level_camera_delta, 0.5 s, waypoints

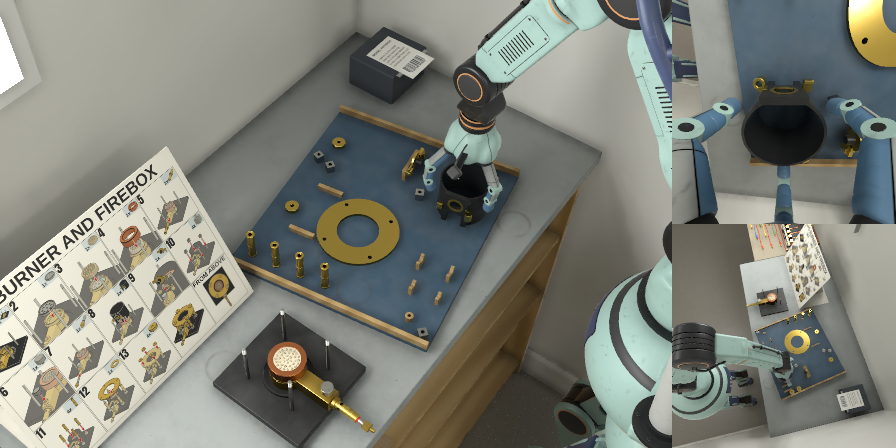R 227 1154 1018, 0 100 1, -56 -1 83, 106, tips 0 -61 147, 53 30 147, -53 30 147. Base. Camera 1229, 0 78 62, 100 0 0

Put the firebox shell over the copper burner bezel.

R500503500500500500490t500506500i496498500m504498500
